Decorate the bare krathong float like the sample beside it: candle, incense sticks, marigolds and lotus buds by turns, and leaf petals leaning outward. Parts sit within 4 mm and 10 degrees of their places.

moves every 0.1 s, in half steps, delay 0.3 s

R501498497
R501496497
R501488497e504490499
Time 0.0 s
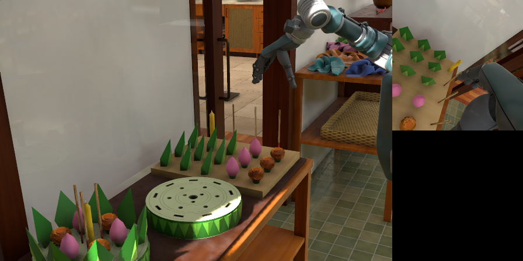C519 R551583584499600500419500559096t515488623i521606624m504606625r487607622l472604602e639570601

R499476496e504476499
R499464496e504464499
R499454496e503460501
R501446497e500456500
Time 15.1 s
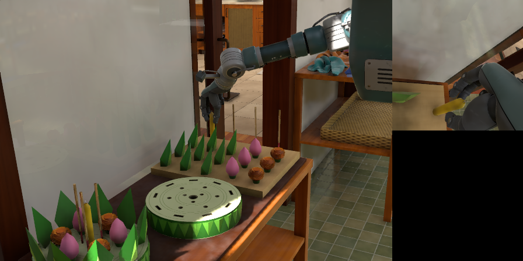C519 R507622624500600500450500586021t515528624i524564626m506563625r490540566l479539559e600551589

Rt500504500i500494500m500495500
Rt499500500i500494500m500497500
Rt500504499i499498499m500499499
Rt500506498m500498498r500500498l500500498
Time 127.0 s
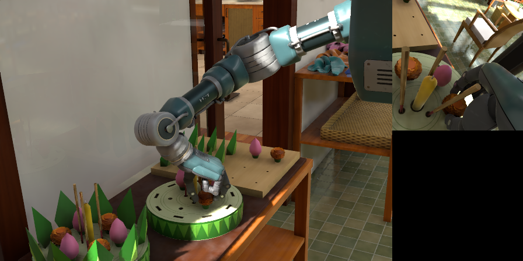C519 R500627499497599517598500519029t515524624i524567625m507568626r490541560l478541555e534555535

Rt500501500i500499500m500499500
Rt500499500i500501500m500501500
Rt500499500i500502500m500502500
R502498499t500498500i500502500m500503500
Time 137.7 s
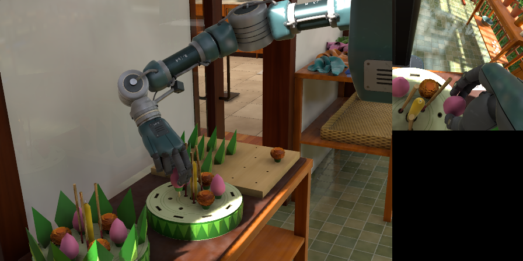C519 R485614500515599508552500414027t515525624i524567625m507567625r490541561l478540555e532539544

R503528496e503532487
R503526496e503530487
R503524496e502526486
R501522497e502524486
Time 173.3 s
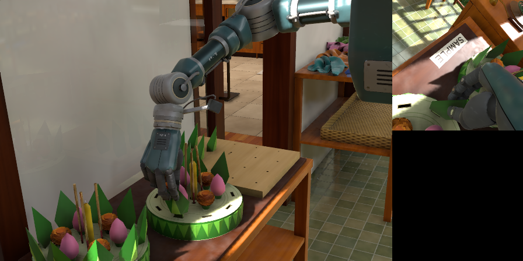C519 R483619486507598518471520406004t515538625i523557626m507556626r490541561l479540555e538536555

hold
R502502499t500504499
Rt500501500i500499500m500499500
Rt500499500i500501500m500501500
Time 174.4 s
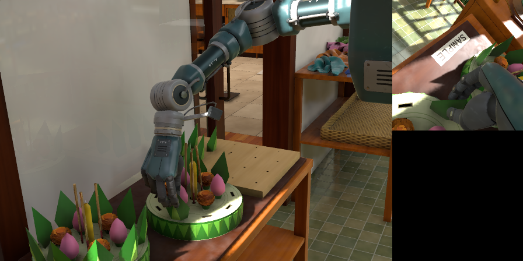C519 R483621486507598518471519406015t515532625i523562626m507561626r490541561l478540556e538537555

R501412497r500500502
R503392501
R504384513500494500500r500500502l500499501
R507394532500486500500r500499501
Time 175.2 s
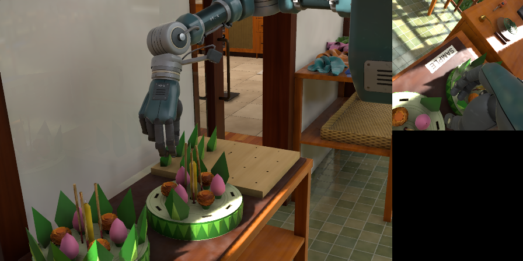C519 R484588494504598519482519404029t515525625i523568626m507569626r490541565l478539559e543520563

R523522618500452500500
R522524616500452500500
R522526616500452500500
R522526616502452499500
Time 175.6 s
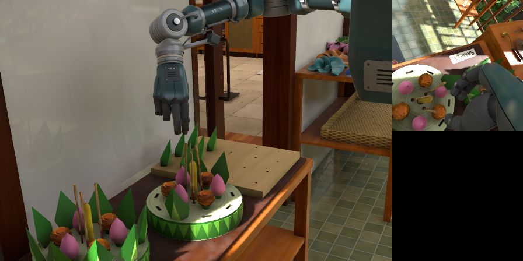C519 R489590523496598518519518404029t515525625i523568626m507569626r490540566l479539560e553524573

R523524618502452499500
R522524616500452500500
R522524616500452500500
R522526616502452499500
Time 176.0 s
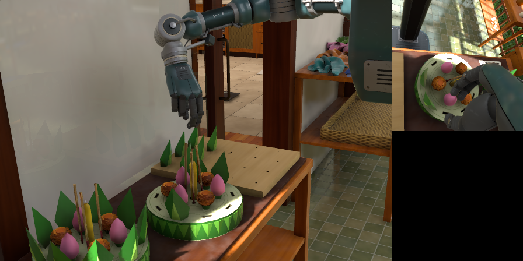C519 R493594545491598516548518414029t515525625i523568626m507569626r490540566l479539560e559528578

R520526617502454499500e496506497
R520530613502454499500e490506494
R517546592503462501500
R512564565503472501500
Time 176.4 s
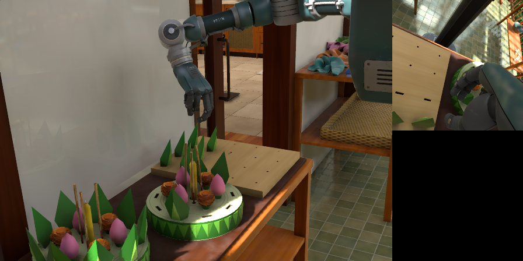C519 R497600570487599511574517435029t515525625i523568626m507569626r490540566l479539560e561530579

R505562533
R502550508502494499500
R501526497
hold
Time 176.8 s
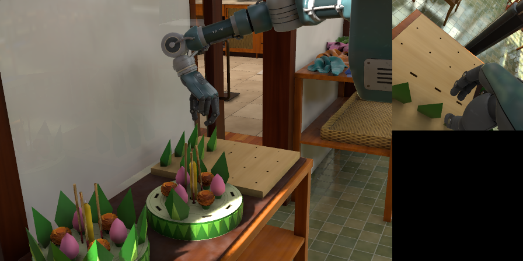C519 R499611585485599507586517451029t515525625i523568626m507569626r490540566l479539560e559535577

hold
hold
R501500497
R500514496t500504499i500498499m500498499
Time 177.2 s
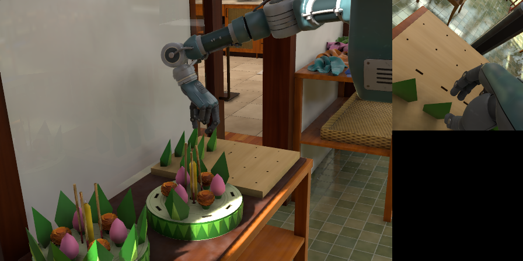C519 R499615586485599508586517452029t515525625i523568626m507569626r490540566l479539560e558536576

R500540496t501509498i500496499m499496499r500500499l500500499
R500554496t500503499i500499500m500499500r499500500l500499500
R501554497t500506499i500498500m500497500r500500499l500500499
R501538497t501510497i499495499m500495498r500500497l500500497
R504518498t501512497i499494499m499494498l501500497
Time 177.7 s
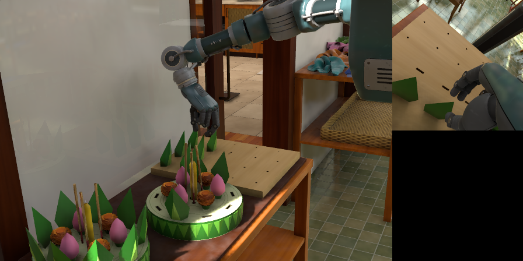C519 R499620585485599508586517452021t516530624i523566625m506566625r490540566l479539559e556541574

Rt499494502i501501501m500501501r500500501l500500501
R503498496r500500502l500500502
hold
Ri500501500r500500501l500500501
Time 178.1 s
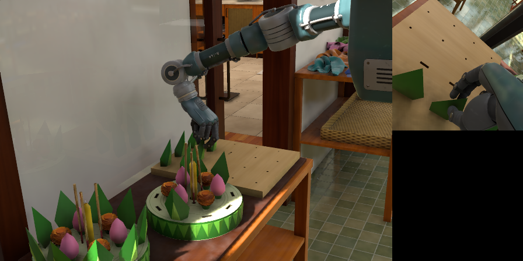C519 R499627586485599508586517452006t516540621i523561624m506561623r490540563l479539557e555544572

Rt500499500
hold
hold
hold
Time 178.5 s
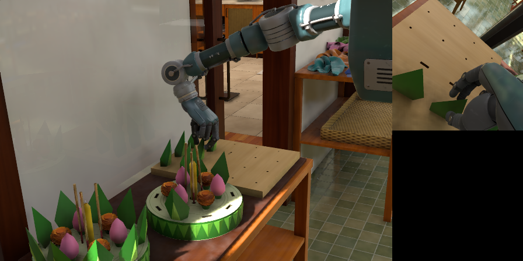C519 R499627585485599508586517452021t515529625i524565625m506565625r490540566l478539559e555544571

Rt500506500i500495500m500495500
hold
Rt500506500i500495500m500494500
Rt500506500i500494500m500494500
Rt500505500i500495500m500494500
Rt500505500i500494500m500494500
Rt500502499m500498499
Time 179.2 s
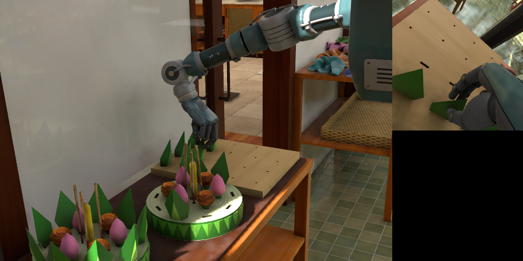C519 R499627585485599508586517452010t515535625i524560626m506559626r490540566l478539559e555544571

Rt501507498i499498499m500498498r500500499l501500499
R500486496r500500498l501500498
R500462496t501507498r500500497l501500497
R503430496r500500497
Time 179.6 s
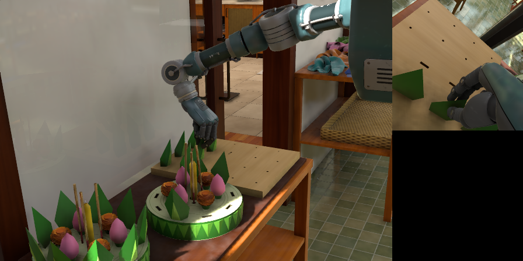C519 R499627585485599508586517452005t515536625i524555626m507556626r490540566l478539559e555544572

R503404496
R497394486500486500500i500497499m499497499r500501498l500501499
R488404468500458500500
R481428453500432500500
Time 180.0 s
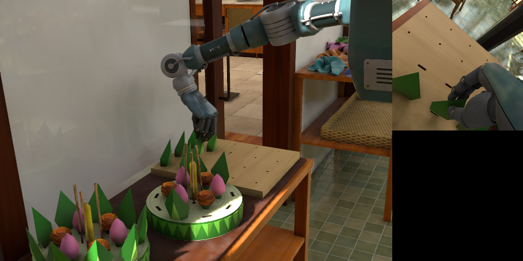C519 R499617585485599508586517452004t515538625i524557626m507556626r490540563l479539556e558536576

R477458444500420500500
R474480444500416500500
R477490444500414500500
R477494444500414500500e476478483
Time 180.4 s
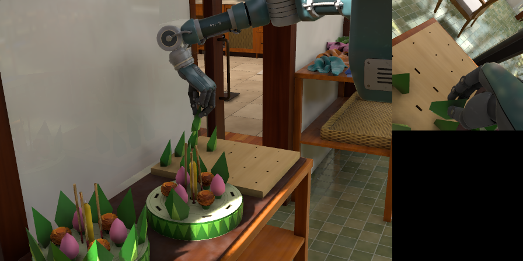C519 R496599579483598502597518485003t515538625i524556626m506556625r490541561l479540556e557527576

R474498444502414499500
R473502442502414499500
R473504442500414500500t500503499i499497499l500500499
R474502444500414500500
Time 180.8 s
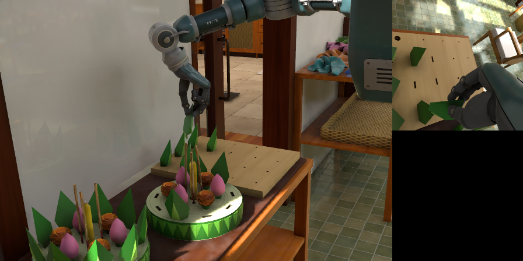C519 R491597567485598492587518545002t515539624i524556626m506555625r490541561l479540556e553522573

R476502443500414500500
R475504441500414500500
R473504442500414500500
R473504442500414500500
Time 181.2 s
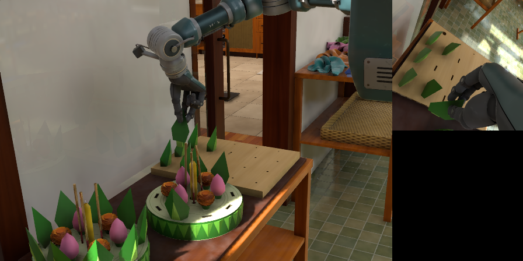C519 R485598555493599485543517588002t515538624i524556625m506555625r490541561l479540555e550520570

R473504442498414501500
R474510444498418501500
R478522446501422502500
R484536459501442502500
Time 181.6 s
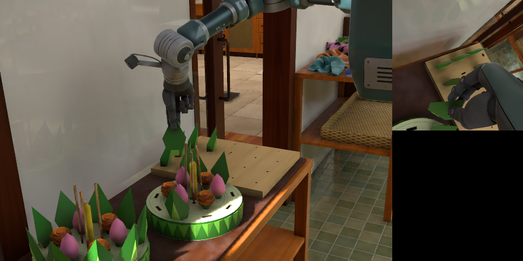C519 R480599543504599483482517597002t515538624i524556625m506555625r490541561l479540555e549518569

R494544479500472500500
R499538494
hold
R502504499
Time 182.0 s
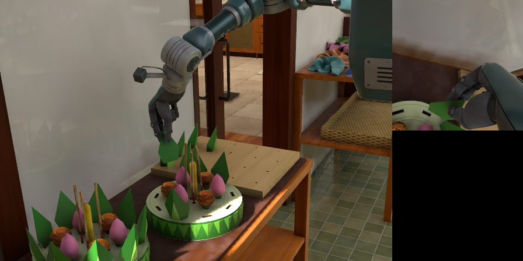C519 R476605534511599487439517577002t515538624i524556625m506555625r490541561l479540555e547521568

hold
hold
hold
R501500497t499504499
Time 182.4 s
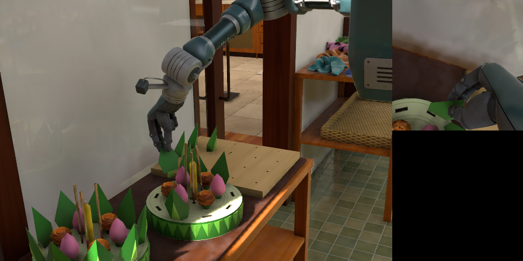C519 R476609534511599487439517577002t515538624i524556625m506555625r490541561l479540555e547523568

hold
R501500497
hold
hold
R502518499497504499500
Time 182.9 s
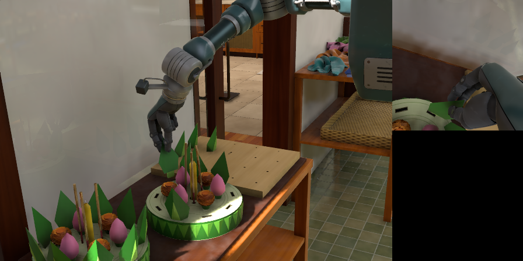C519 R476609534511599487439517577002t514538624i524556625m506555625r490541561l479540555e547523568

R503534501496506500500
R503540501
R502536499498502501500
R503532496e491518491
R503528496
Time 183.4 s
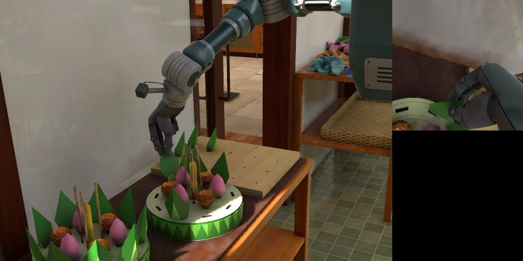C519 R476614534511598484441519578002t514538624i524556625m506555625r490541561l479540555e547527568

R501516497
hold
hold
R501502497
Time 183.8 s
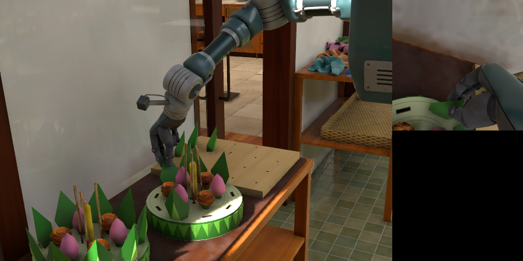C519 R476620534510598484441519578002t514538625i524556625m506555625r490541561l479540555e546529567

Rt501503499m500499500
Rt500501500i500499500
R501502497t500499500i500501500m500501500
Rt500499500i500502500
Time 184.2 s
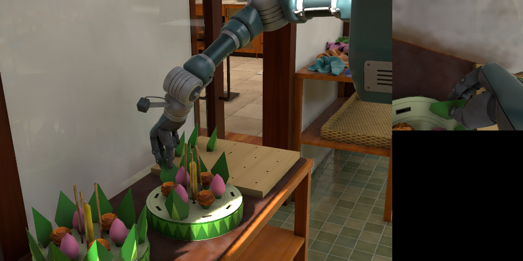C519 R476621534510598484441519579003t514537625i524556625m506556626r490541561l479540555e546530567

R501498497t500499500i500502500m500502500
R501496497t500498500i500503500m500503500
R501494497t500494500i500505500m500506500r500500501l500500501
R501494497t501490500i500510500m500511500r500500502l500500502
R501490497
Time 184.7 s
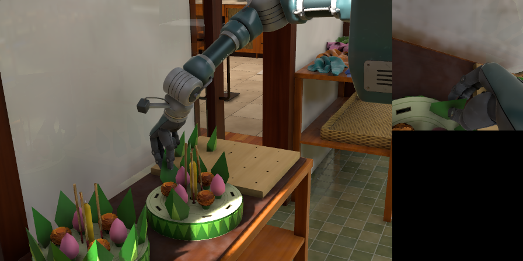C519 R476621534511598484441519578007t513536625i524558626m506557626r490541561l479540555e546530567

R501466497r500500502l500500502
R503440501502504499500r500500502l500500502
R511426517502522499500
R520432537500544500500r500500502
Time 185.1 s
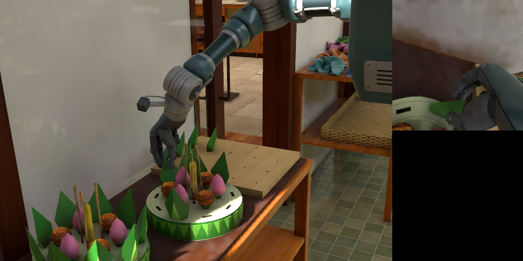C519 R476619534511598484441519578026t514526625i524567626m506568625r490541563l478540557e547528567

R530460556500566500500
R536488569499580498500t501500500l501499501
R538502573501586497500
R538502573502586499500
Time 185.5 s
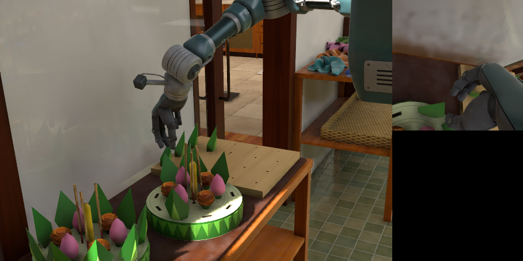C519 R479605540506598482460519590028t514525625i524568626m506568626r490541565l478540558e550521571

R540502572502586499500
R539500570502586499500
R539502570501588497500e514512511
R539502570501588497500e517512512
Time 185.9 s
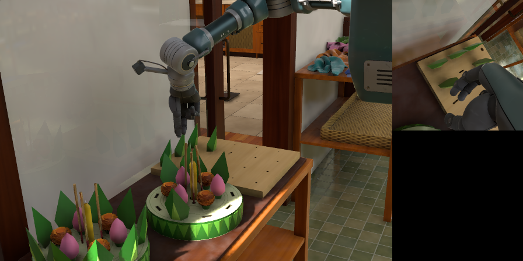C519 R486605556495598482520519596028t515525625i524568626m506568626r490540566l479539559e554523574

R540502572502586499500e518516513
R539500570502586499500e522516514
R537500571500586500500e517518512
R537502571500586500500e519518511
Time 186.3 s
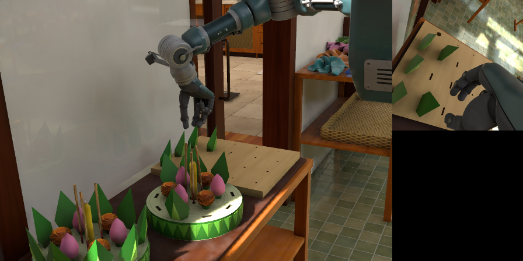C519 R495606574485598489579518559028t515525625i524568626m506568626r490540566l479539559e558526577

R539502570499586498500
R536500569500586500500
R535512565502582499500
R531522558502572499500
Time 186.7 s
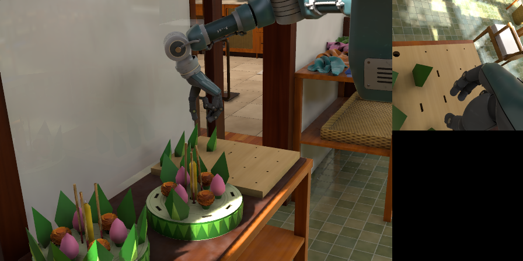C519 R502606588482598498598518508028t515525625i524568626m506568626r490540566l479539559e563529580

R519536533500544500500
R507540510500516500500
R503528496
hold
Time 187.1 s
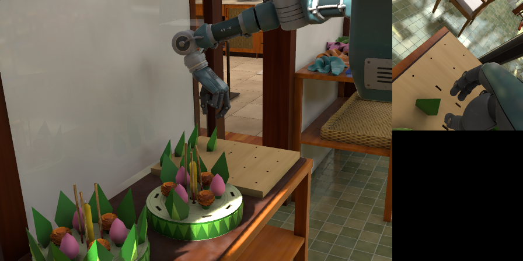C519 R508610602485599508587517454028t515525625i524568626m506568626r490540566l479539559e565535581

hold
hold
R501498497
hold
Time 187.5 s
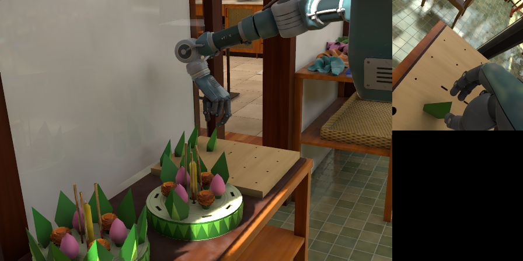C519 R509615602485599508586517452028t515525625i524568626m506568626r490540566l479539559e564537580

R500512496t500504499i500498499m500499499
R500538496t500508498i499496499m500497499r500500499l500500499
R500554496t500503499i500499500m500499500r499500500l500500501
R500556496t500505499i500498500m500498500r500500499l500500499
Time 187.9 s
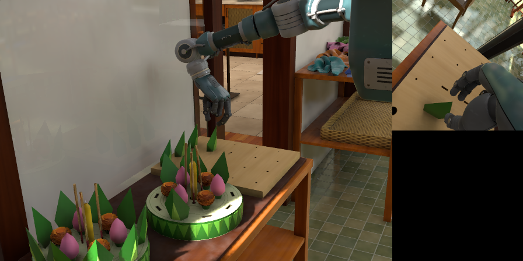C519 R509616603485599508586517452027t515526625i524568625m506568625r490540566l479539559e563537579

R503540496t501509498i500496499m500495499r500500497l500500498
Rt501512497i499494499m500494498l501500497
Rt500495502i500501501m500500501r500500502l500500501
Rt499490502r500500502
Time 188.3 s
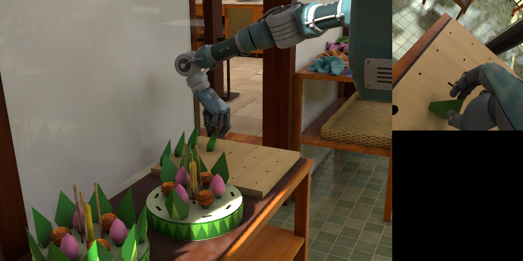C519 R508627602485599508586517452016t515534623i524564625m506565625r490540564l479539558e559544575

hold
Rr500500501l500500501
hold
hold
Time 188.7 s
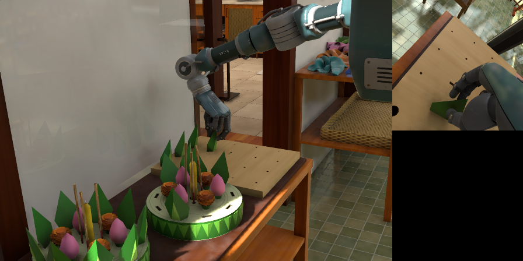C519 R509627602485599508586517452020t515530624i524565626m506565626r490540565l479539559e560544575

hold
Rt500504501i500494500m500494500
hold
Rt500505500i500494499m500494499
Rt500506500i500494500m500494500
R502498495t500506500i500495500m500495500
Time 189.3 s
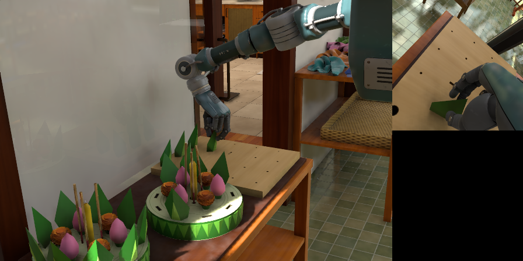C519 R508627602485599508586517452015t515531625i524561626m506561626r490540566l479539560e560544575

Rt500505500i500495500m500495500
Rt500502499m500499499
Rt500506498i499497499m500498499r500500499l500500499
R503484496r500500497l500500498
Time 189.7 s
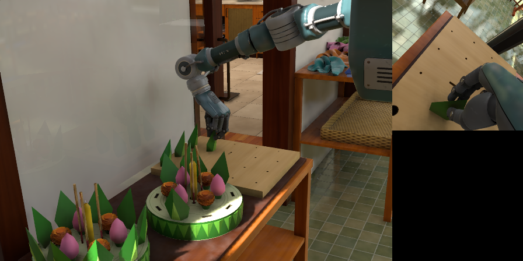C519 R508627602485599508586517452005t515535625i524555626m506555626r490540566l479539560e560544575

R503462496i499497499m500497499l501500497
R503432496r500500497
R503406496
R496392484500486500500r500501498l500501498
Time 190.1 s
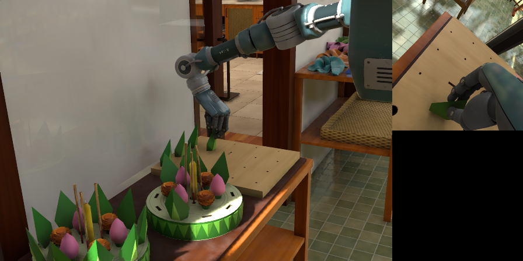C519 R508622602485599508586517452004t515536625i524555626m506555626r490540563l479539557e561542577

R489396463500462500500
R481418443500438500500
R475448432500424500500
R473472427499418498500e482470491
